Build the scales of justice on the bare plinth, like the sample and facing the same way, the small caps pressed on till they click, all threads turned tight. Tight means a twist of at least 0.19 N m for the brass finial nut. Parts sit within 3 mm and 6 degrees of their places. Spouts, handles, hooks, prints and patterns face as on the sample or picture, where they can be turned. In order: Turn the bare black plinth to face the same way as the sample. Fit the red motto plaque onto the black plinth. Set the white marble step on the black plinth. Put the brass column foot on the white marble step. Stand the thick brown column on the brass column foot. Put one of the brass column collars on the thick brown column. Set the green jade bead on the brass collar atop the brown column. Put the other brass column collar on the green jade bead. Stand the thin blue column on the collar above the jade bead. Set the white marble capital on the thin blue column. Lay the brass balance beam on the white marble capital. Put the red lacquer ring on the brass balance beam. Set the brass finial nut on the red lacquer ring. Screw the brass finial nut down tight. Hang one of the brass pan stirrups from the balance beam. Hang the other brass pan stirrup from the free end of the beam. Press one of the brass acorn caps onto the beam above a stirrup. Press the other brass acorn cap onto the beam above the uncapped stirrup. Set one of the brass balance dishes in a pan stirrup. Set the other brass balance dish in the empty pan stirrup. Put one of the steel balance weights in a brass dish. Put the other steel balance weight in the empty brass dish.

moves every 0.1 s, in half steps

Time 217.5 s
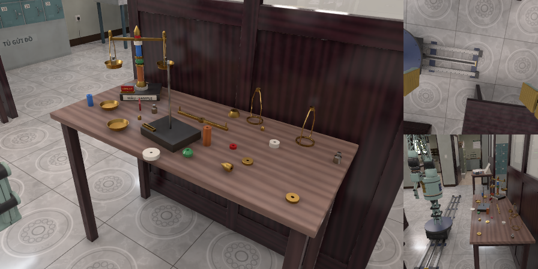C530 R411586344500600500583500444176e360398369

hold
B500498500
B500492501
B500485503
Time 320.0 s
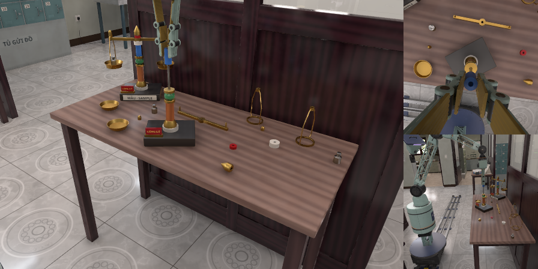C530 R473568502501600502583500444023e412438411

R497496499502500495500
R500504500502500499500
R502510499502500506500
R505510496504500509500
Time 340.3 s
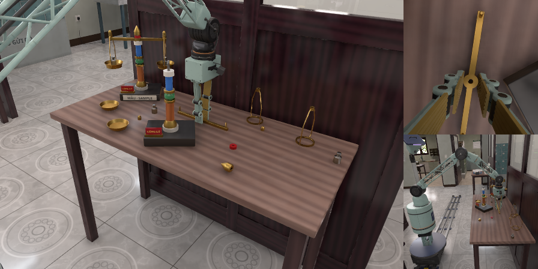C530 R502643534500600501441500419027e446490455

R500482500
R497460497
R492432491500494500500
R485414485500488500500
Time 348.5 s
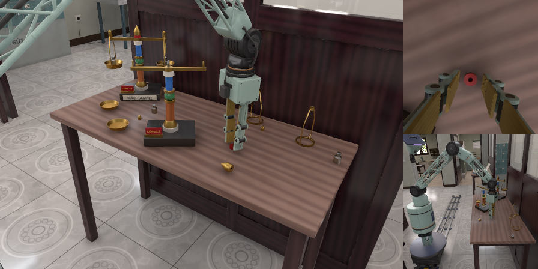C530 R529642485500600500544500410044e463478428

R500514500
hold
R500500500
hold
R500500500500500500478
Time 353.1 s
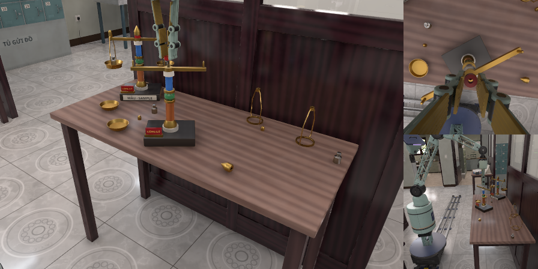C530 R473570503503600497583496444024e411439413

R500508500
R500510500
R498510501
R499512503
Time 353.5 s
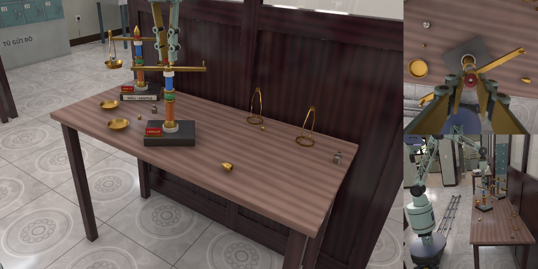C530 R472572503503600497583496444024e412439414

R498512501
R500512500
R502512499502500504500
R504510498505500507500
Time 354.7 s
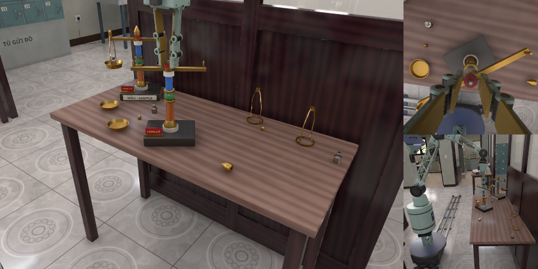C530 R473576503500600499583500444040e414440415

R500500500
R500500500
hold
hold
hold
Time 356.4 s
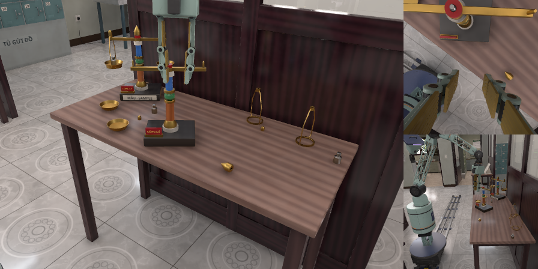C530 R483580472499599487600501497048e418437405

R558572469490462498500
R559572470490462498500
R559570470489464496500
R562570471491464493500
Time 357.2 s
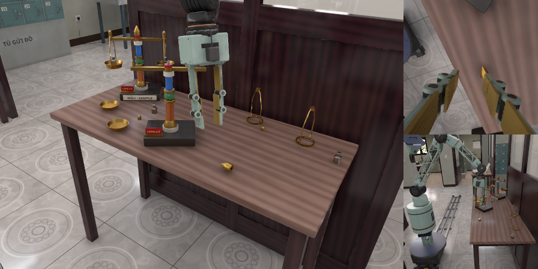C530 R507610459511597477587502548049e436450415

R559570470494462492500
R559570470493464490500
R552566474493466490500
R546564480496472491500
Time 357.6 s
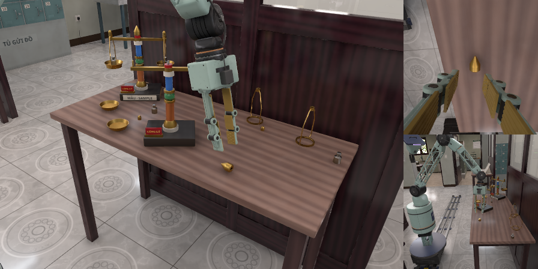C530 R519624453521595476572502569049e444456418

R527550486499482494500
R513538494500490496500
R503520501
R501508502
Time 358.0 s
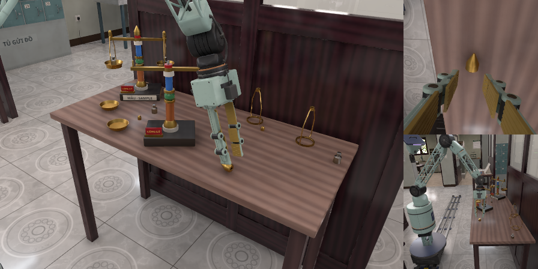C530 R523632451525594477566501575049e448460420

hold
hold
R500512500
R498524501
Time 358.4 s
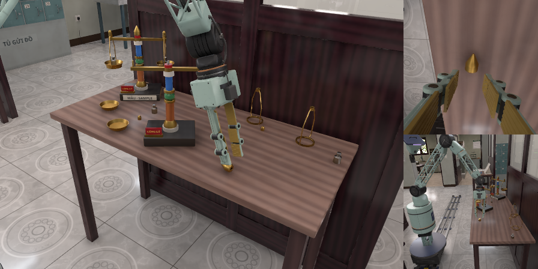C530 R523633451526594478566500575049e449460420

R500536500
R500536500
R500532500
R498524501
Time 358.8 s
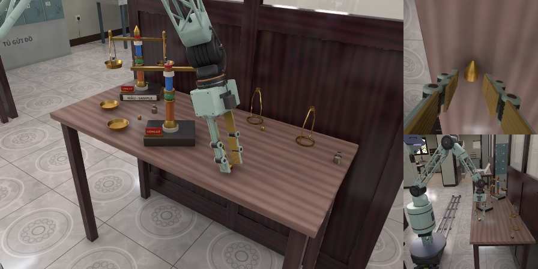C530 R523640451526594477566500575049e452465423

R498512501
R500504500
hold
hold
R500500500500500500474
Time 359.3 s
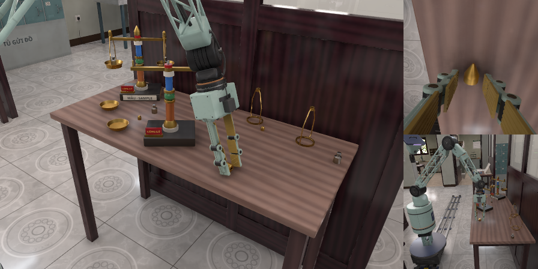C530 R523642451526594477566500575049e452465424

hold
hold
hold
hold
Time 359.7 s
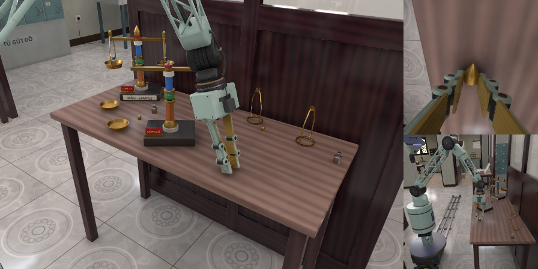C530 R523642451526594477566500575027e452466424

hold
hold
R500500500500500500494
hold
hold
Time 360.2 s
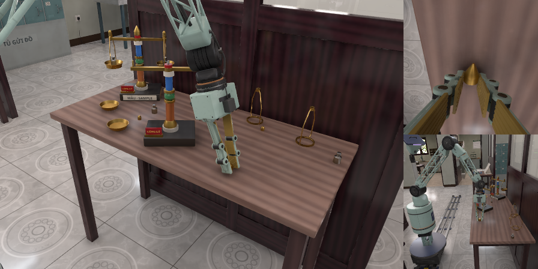C530 R523642451526594477566500575027e452466424

hold
hold
R499480503
R496460506503500503500
R485438515509500511500
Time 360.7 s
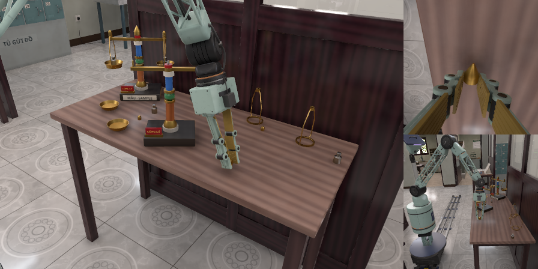C530 R523638451525594478566500575027e450463422

R475430524515498520500
R468428531521498528500
R466436536526498530500
R463442540528498534500
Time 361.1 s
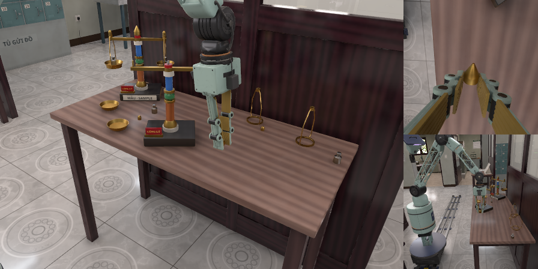C530 R516623458508599493564500576027e446454413

R462438543528496534500
R462438543528496536500
R462436543528498536500
R461436541528498536500
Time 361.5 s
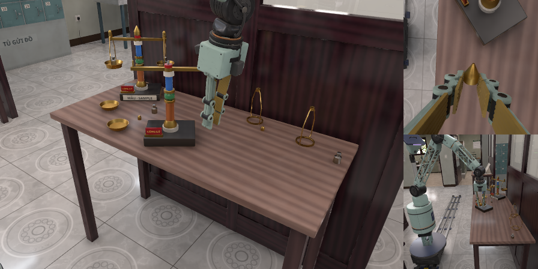C530 R507610467486598511563500578027e446451405

R461438541528496536500
R462438543529496538500
R462436543529498538500
R462438543529498538500
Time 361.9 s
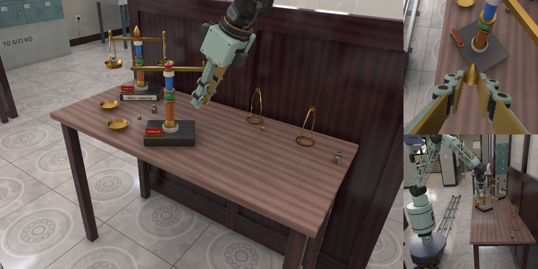C530 R499597476464589527561500579027e450451400

R459436541528496536500
R462436543527496537500
R461436541527496538500
R460440543527498538500
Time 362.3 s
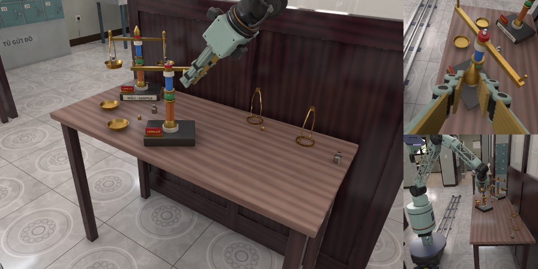C530 R491583484444573540558500581027e455454399

R458444544527498538500
R455448548527496538500
R454454550525496539500
R453466548525498537500
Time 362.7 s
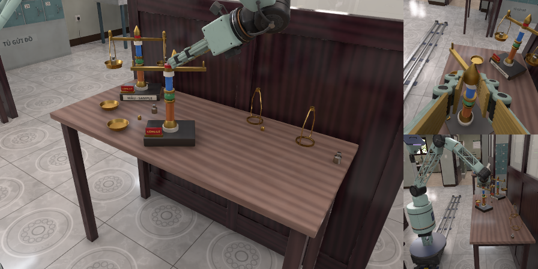C530 R481573495428550549557500583027e461459402

R458476544522498532500
R470500530517498523500
R484522518509500516500
R494522507
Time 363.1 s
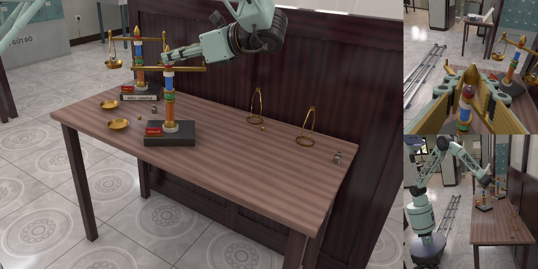C530 R476574500422534552556500583027e466466408

R500510500
hold
R500500500
hold
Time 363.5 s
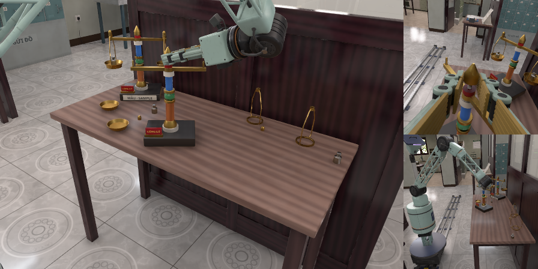C530 R476574500422534553556500583027e467467408

R501502502
R500504500
R500508500
R500510500
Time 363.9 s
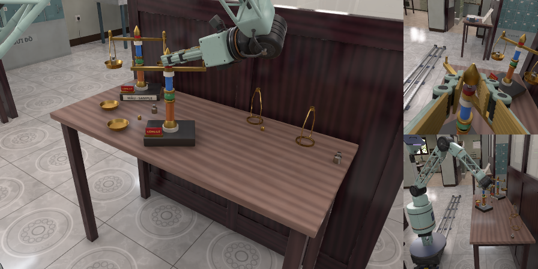C530 R476576500422534553556500583027e467468408

R500512500
R500512500
hold
hold
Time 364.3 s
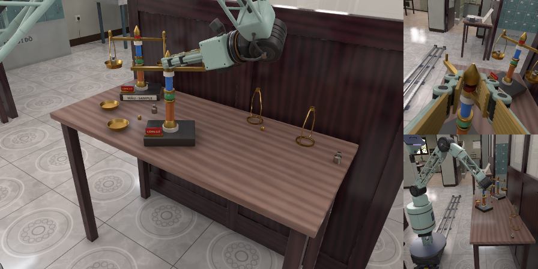C530 R476577500422534553556500583027e468469409

R500500500500500500500
hold
hold
hold
R500500500500500500517
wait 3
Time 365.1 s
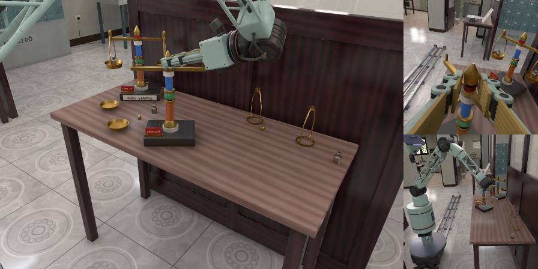C530 R476577500422534553556500583037e468469409

hold
hold
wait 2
R485494511500500500504
R468486522499500498500
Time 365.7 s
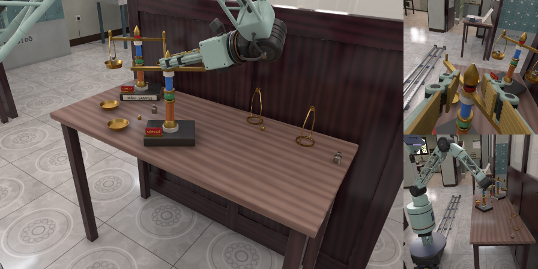C530 R476577501422534553556500583044e468469409

R448476535498498494500
R442470538493494490500
R459470526488490481500
R484474509484486472500
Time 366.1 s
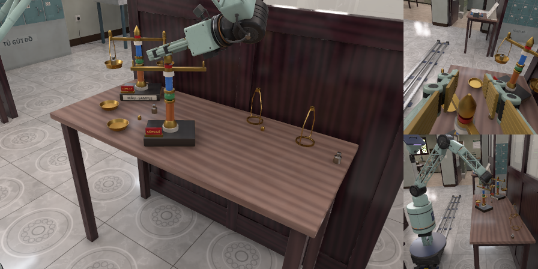C530 R465572508423542548553500585048e457462412

R503480497482486468500
R507484497482486468500
R509484496483484466500
R508484494485484465500
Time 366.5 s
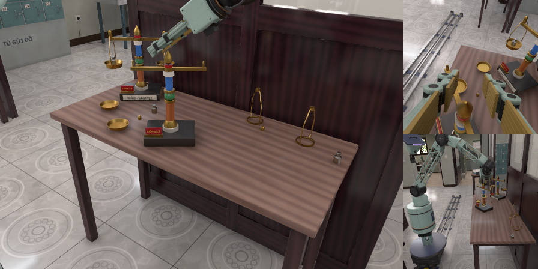C530 R466568507430564533543500590048e447455413

R508482492485484465500
R509482492485484465500
R511484495487484464500
R508484494489484463500
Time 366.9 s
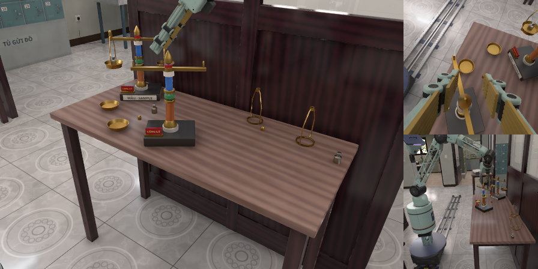C530 R468564505445582519532500595048e437449413

R508484494489484463500
R508482494491484463500
R510484493491484463500
R509484492492484462500
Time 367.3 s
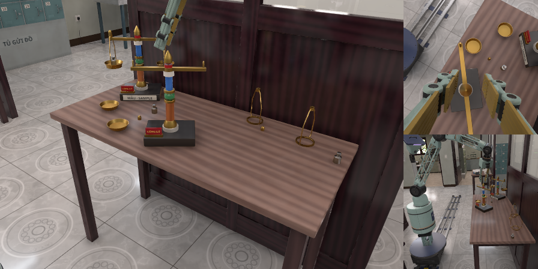C530 R470561504463593509523499597048e426444413

R508484494492484462500
R508484492492484462500
R508492494495486463500
R507504495497488467500
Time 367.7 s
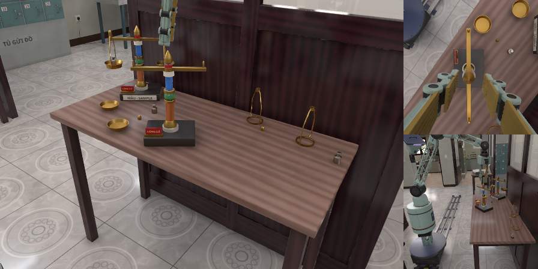C530 R472557503491600501511500599048e414438410

R503528497498492479500
R501548497
R502556499
R499550498
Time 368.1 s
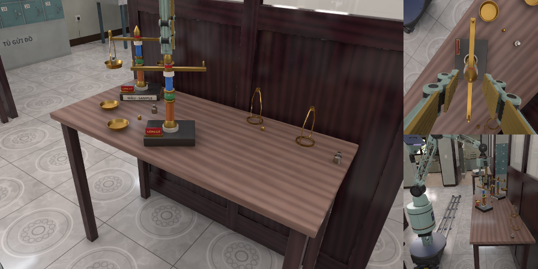C530 R473566502500600500507500600048e412438411

R500542500
R499534498
R500520500
hold
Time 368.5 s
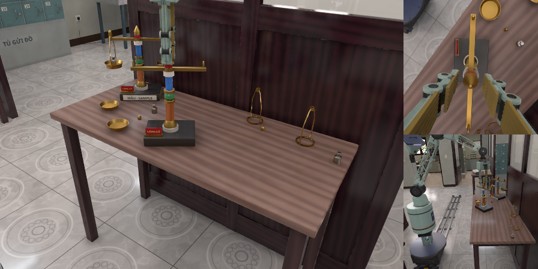C530 R473573502500600500507500600048e413439413

hold
hold
R500500500500500500474
hold
hold
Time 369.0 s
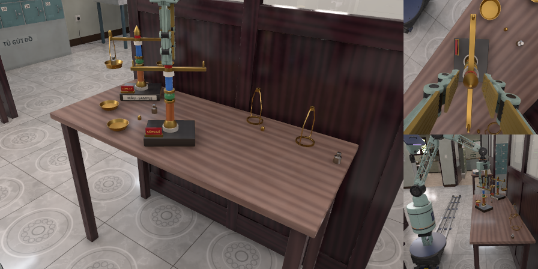C530 R473573502500600500507500600042e413439413

hold
hold
R500500500500500500491
hold
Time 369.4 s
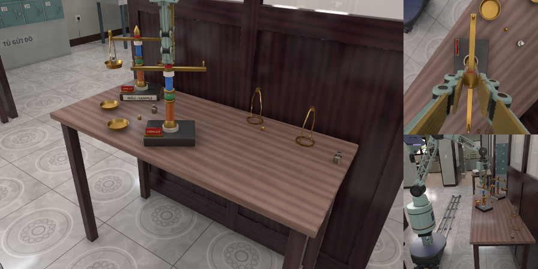C530 R473573502500600500507500600027e413439413

hold
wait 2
R498500501500504500500
R498500501500534500500
R498500501500566500500
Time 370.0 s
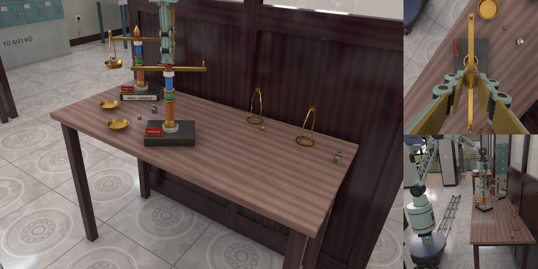C530 R473573502500600500516500599026e413439413

R498500501500584500500
R498500501500586500500
R498500501500586500500
R499500503500586500500
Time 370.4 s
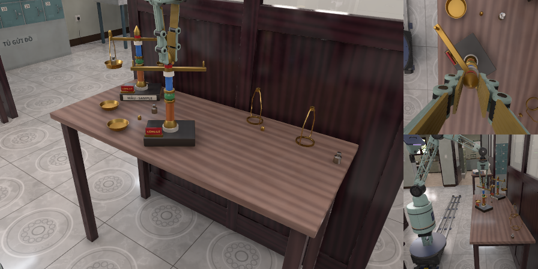C530 R473573502500600500570500572026e413439413

R499500503499588498500
R499500503499586498500
R499500503500586500500
R501500502502586499500
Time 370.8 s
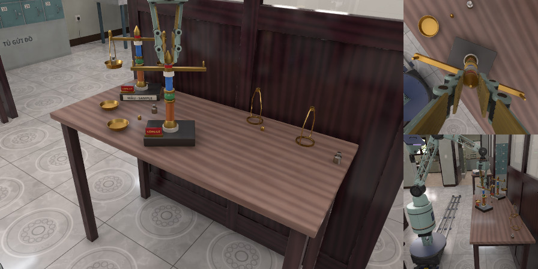C530 R473573502500600500599500517026e413439413

R501500502502586499500
R501502502500586500500
R501502502500588500500
R501502502502586499500
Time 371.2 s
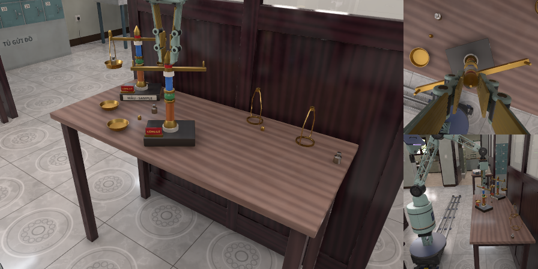C530 R473573502500600500590500456026e413439413

R501502502502586499500
R501502502500586500500
R501502502500586500500
R501502502499586498500
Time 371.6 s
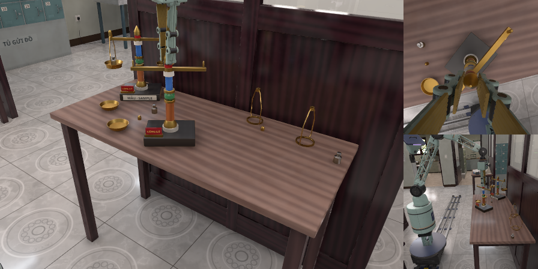C530 R473573502500600500553500415026e413439413

R501502502499586498500
R501502502500586500500
R503502501500586500500
R503502501499586498500
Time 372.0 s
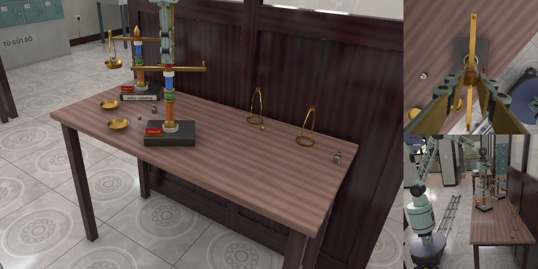C530 R473573502500600500486500401026e413439413

R501502502500586500500
R500502500500584500500
R502502499500586500500
R502502499500586500500
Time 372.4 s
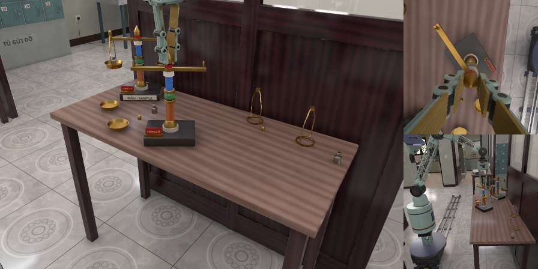C530 R473573502500600500436500423026e413439413

R500502500500586500500
R500502500500584500500
R500502500500584500500
R500502500500586500500
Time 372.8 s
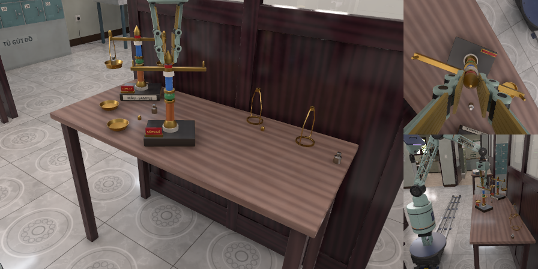C530 R473573502500600500402500482026e413439413

R500502500500586500500
R500502500500580500500
R500502500500552500500
hold
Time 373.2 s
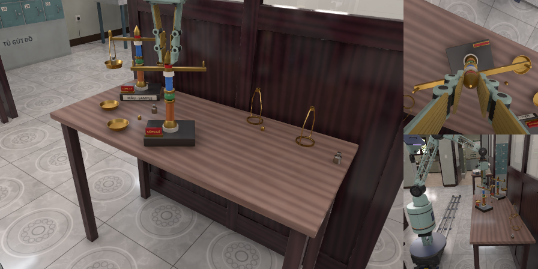C530 R473573502500600500406500535026e413439413

hold
hold
R500502500500498500510
hold
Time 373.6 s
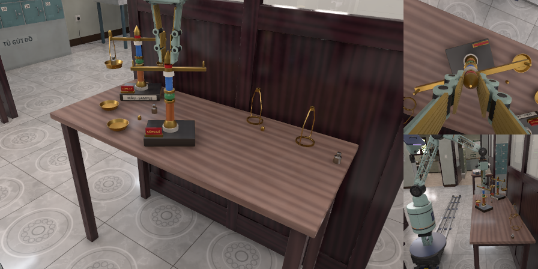C530 R473573502500600500407500536030e413439413

hold
hold
R500498500500482500500
R500500500500450500500
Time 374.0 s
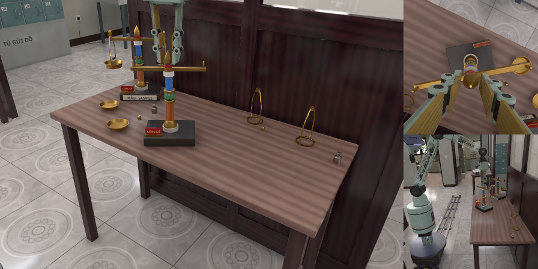C530 R473573502500600500404500527037e413439413

R500500500500426500500
R500500500500416500500
R500500500500416500500
R500500500500416500500
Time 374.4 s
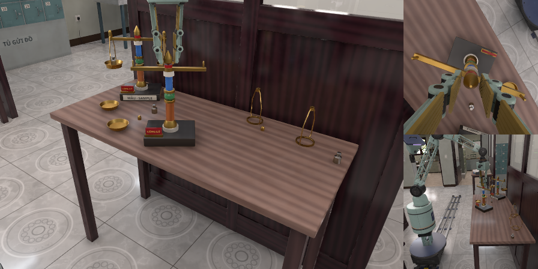C530 R473573502500600500405500468037e413439413

R500500500500416500500
R500500500500416500500
R500500500500416500500
R500500500500416500500
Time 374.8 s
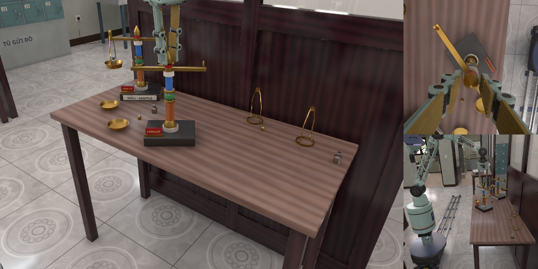C530 R473573502500600500442500419037e413439413

R500500500500416500500
R500500500500416500500
R500500500499416498500
R500500500499416498500
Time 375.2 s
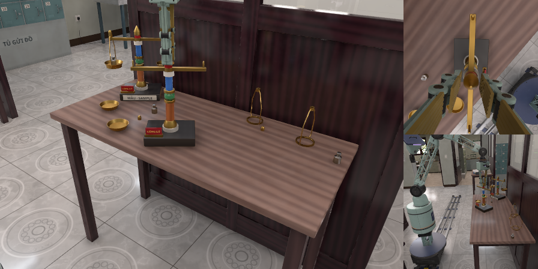C530 R473573502500600500492500400037e413439413

R500500500500416500500
R500500500498418501500
R500500500500416500500
R500500500500416500500
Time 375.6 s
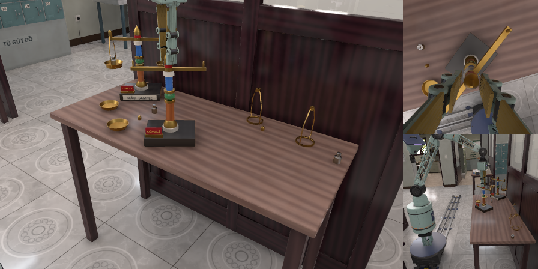C530 R473573503500600500557500418037e413439413

R501500497500416500500
R500500500500418500500
R500500500500416500500
R500500500500416500500
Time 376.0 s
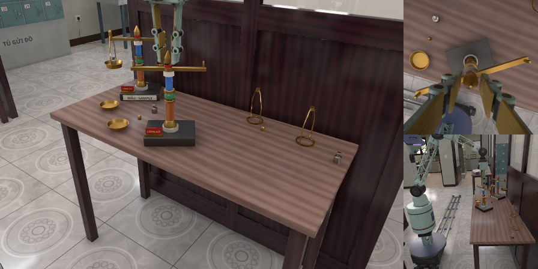C530 R473573502500600500594500466037e413439413

R500500500500416500500
R500500500500416500500
R500500500500416500500
R500500500500418500500
